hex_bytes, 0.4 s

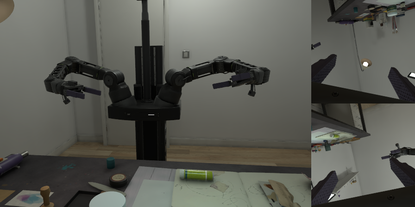R -321 161 1071, 90 16 -41, 41 2 91, 110. L 305 105 984, -87 7 -50, 44 -37 -82, 110. Camera 378, 0 19 98, 100 2 0

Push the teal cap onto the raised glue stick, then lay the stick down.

81574694D7009626267DA73F91778482EA568C668B
